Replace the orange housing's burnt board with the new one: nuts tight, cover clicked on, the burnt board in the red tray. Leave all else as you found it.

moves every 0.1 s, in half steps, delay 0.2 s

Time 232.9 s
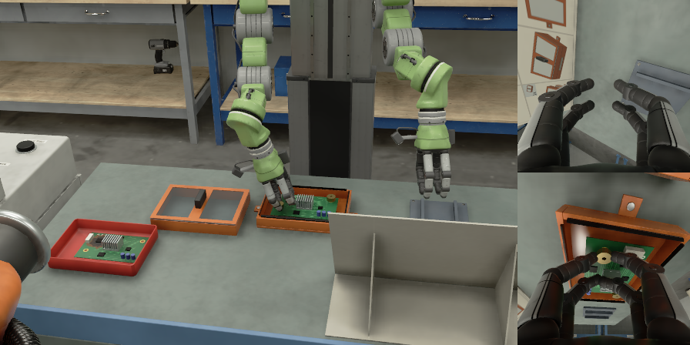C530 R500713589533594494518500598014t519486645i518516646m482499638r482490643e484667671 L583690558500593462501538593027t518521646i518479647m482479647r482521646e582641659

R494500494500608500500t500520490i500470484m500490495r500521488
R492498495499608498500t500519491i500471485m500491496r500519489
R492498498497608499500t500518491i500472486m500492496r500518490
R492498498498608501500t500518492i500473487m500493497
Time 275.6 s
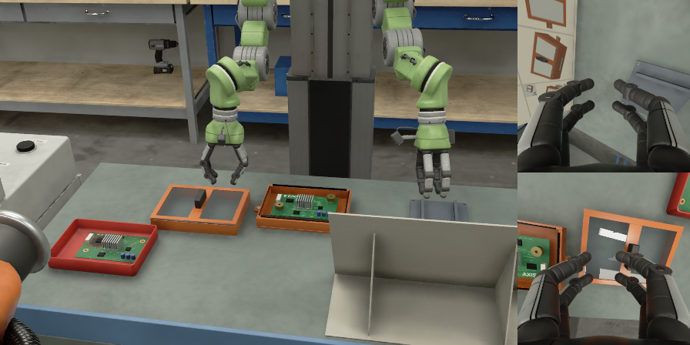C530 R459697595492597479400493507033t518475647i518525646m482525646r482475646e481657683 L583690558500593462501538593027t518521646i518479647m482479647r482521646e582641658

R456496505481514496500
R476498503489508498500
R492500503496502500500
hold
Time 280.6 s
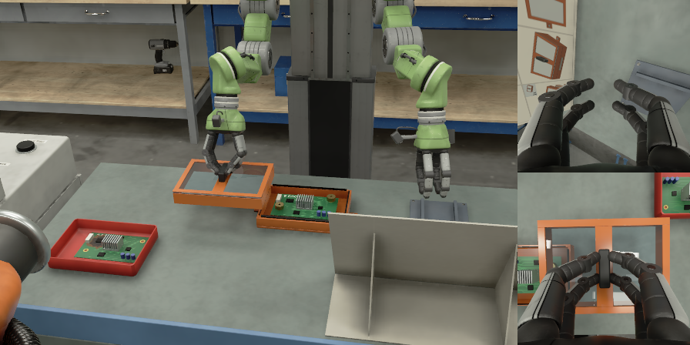C530 R472692595492592462402499520009t518489646i518514646m482513646r482488646e484656692 L583690558500593462501538593027t518521646i518479647m482479647r482521646e582640659

R607498496
R607496496
R607498496
R605498497
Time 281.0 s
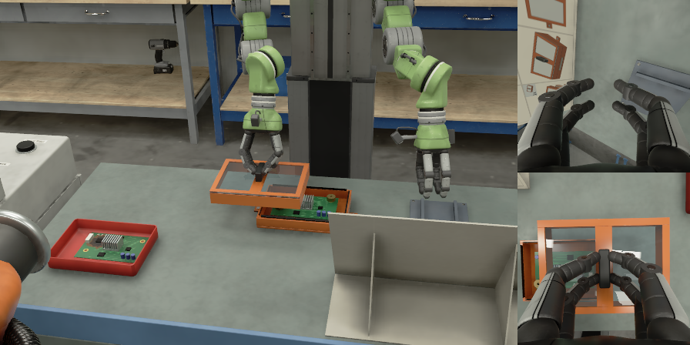C530 R492692593492592462402500520009t518489646i518514646m482513646r482488646e486655691 L583690558501593462501538593027t518521646i518479647m482479647r482521646e582640659

R598502497
R570512498499500498500
R539522501
R514516503
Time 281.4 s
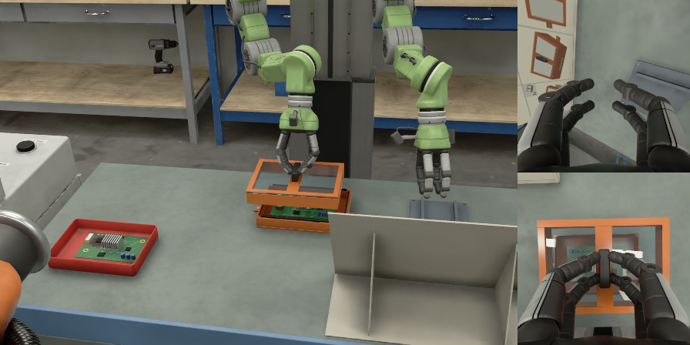C530 R511693592491592461402499521009t518489646i518514646m482514646r482488645e490654686 L583690558500593462501538593027t518521646i518479647m482479647r482521646e582640659

hold
hold
hold
hold
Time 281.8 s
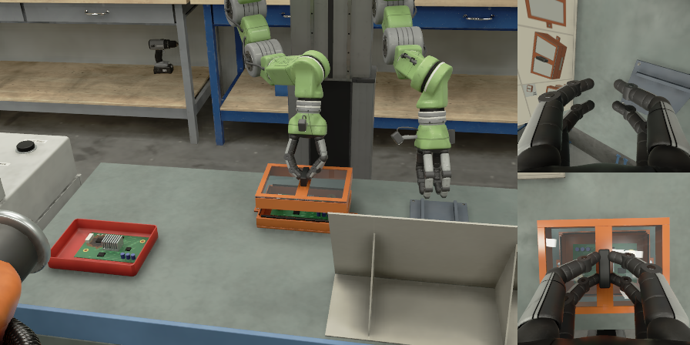C530 R513696592492592461402500521009t518489646i518514646m482514646r482488645e490654686 L583690558500593462501538593027t518521646i518479647m482479647r482521646e582640659

hold
R499512503
R499526503
R500526504
R500518504
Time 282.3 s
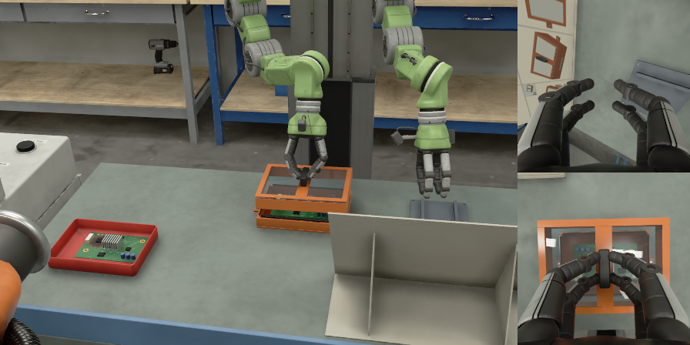C530 R513698592492592461402500520009t518489646i518514646m482514646r482488645e490655687 L583690558500593462501538593027t518521646i518479647m482479647r482521646e582640659

R499514503
R499514503
R499514503t500529482i500457470
R499512503
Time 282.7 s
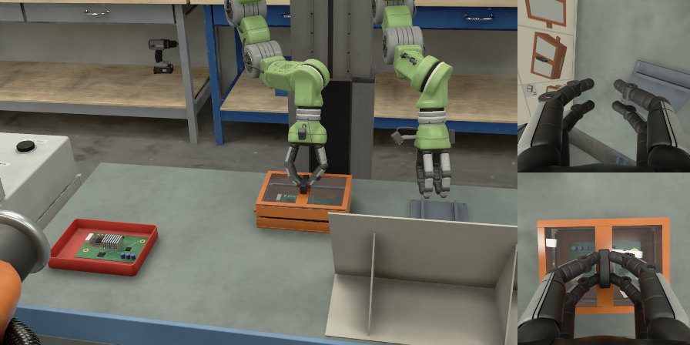C530 R513702592492592461402500521009t518489646i518514646m482514646r482488646e490656687 L583690558500593462501538593027t518521646i518479647m482479647r482521646e582640659

R499510503
hold
R499504503
R499500503
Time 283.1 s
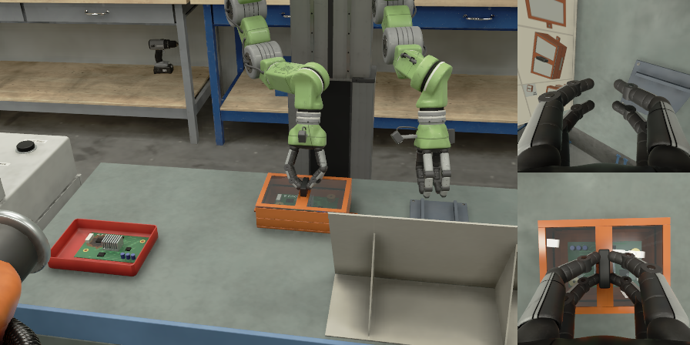C530 R513703592492592461402500520009t518489646i518514646m482513646r482488645e490656687 L583690558500593462501538593027t518521646i518479647m482479647r482521646e582640658

R501496502
R501492502
hold
hold
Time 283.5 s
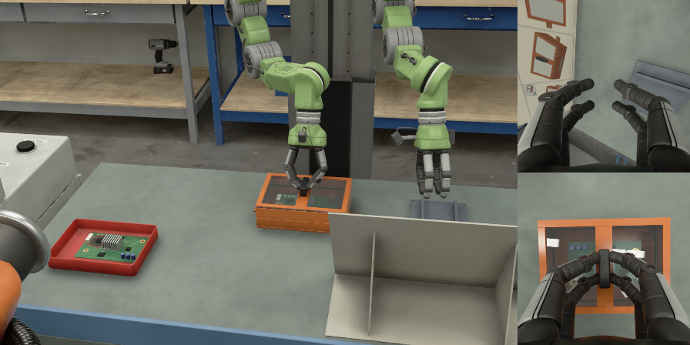C530 R513703592492592462402500520009t518489646i518514646m482513646r482488645e490656687 L583690558500593462501537593027t518521646i518479647m482479647r482521646e582640658

R501494502500502500500t500523488i500466479m500467481r500531481
Rt500508497i500487495m500488495r500512495
Rt500499500i500500501m500500501r500499500
Rt500499500i500501500m500501500r500499500
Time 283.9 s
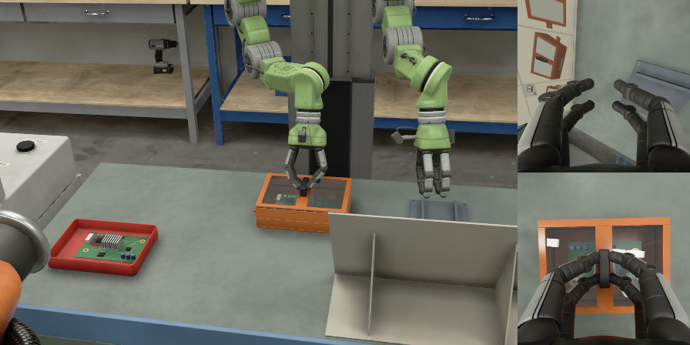C530 R513703592491592462402500521010t518488646i518514646m482514646r482488646e490656687 L583690558500593462501538593027t518521646i518479647m482479647r482521646e582640659

Rt500498500i500501500m500501500r500498500
Rt500498500i500501499m500501499r500498500
Rt500494500i500504499m500504499r500494500
Rt500490500i500509499m500510499r500490500
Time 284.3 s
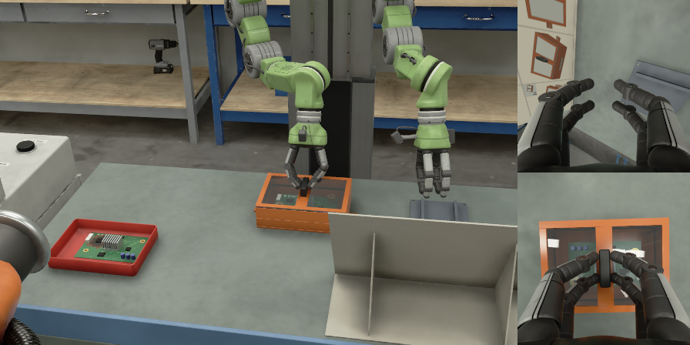C530 R513702592492592462402500521015t518486646i518517647m482517647r482486646e490656687 L583690558500593462501538593027t518521646i518479647m482479647r482521646e582640659

Rm500509500
R498500504i500505500m500505500
Rt500498500r500497500
hold
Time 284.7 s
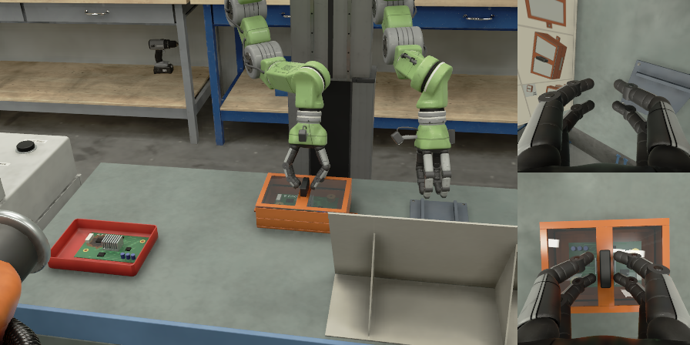C530 R513702592492592462402500521032t518477646i518524646m482525646r482477646e490656687 L583690558500593462501538593027t518521646i518479647m482479647r482521646e582640659

R499496503
R499480503
R497458502t500496500i500503500m500503500r500496500
R486434504t500491500i500508500m500508500r500491500
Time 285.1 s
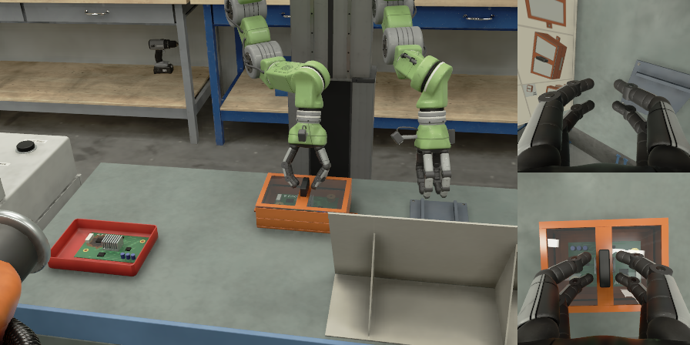C530 R513701592491592462402500521033t518476646i518525646m482525646r482476646e490655687 L583690558500593462501538593027t518521646i518479647m482479647r482521646e582640659

R471422507499500498500t500492500
R442436513497498499500
R415456519497498499500
R401472523497500499500
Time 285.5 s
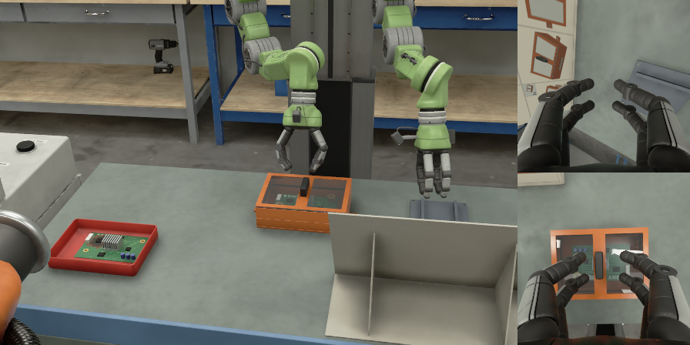C530 R507687593493592460402501521049t518467646i518532646m482533646r482467646e488652689 L583690558500593462501538593027t518521646i518479647m482479647r482521646e582640659

R398480523496500498500
R400482522496500498500
R407482522497500499500
R425484517497500499500
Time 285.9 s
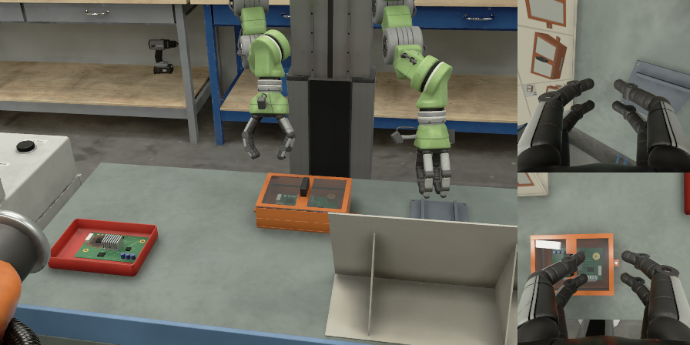C530 R486682598495591458402504520050t518467646i518533646m482533646r482467646e485652696 L583690558500593462501538593027t518521646i518479647m482479647r482521646e582640659

R447490513
R472494508498502501500
hold
hold
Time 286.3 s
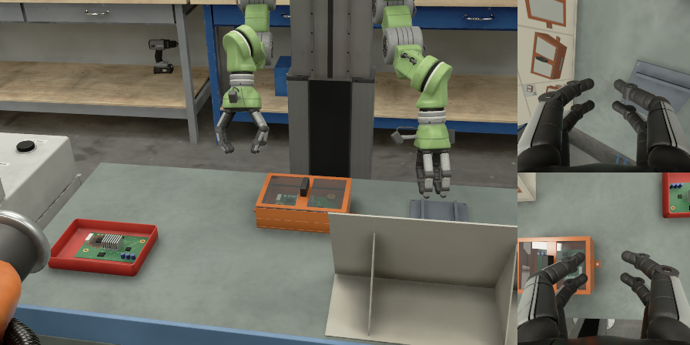C530 R474680600496590457402505520050t518467646i518533646m482533646r482467646e485652699 L583690558500593462501538593027t518521646i518479647m482479647r482521646e582640658

hold
hold
hold
hold
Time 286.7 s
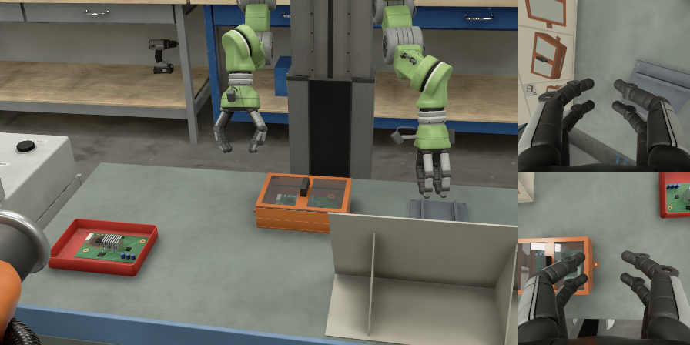C530 R474680600495590456402504520050t518467646i518533646m482533646r482467646e485652699 L583690558500593462501538593027t518521646i518479647m482479647r482521646e582640659

hold
hold
hold
hold
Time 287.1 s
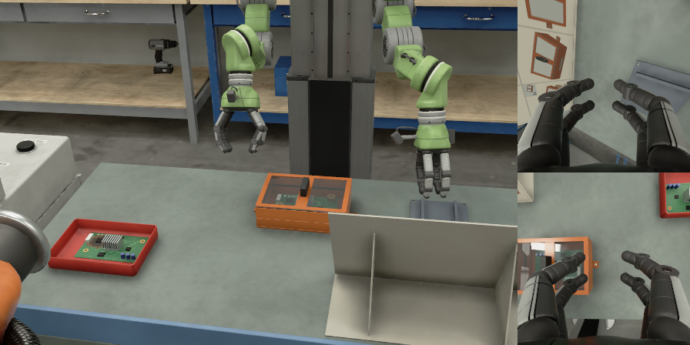C530 R474680600495590456402504520050t518467646i518533646m482533646r482467646e485652699 L583690558500593462501538593027t518521646i518479647m482479647r482521646e582640659

hold
hold
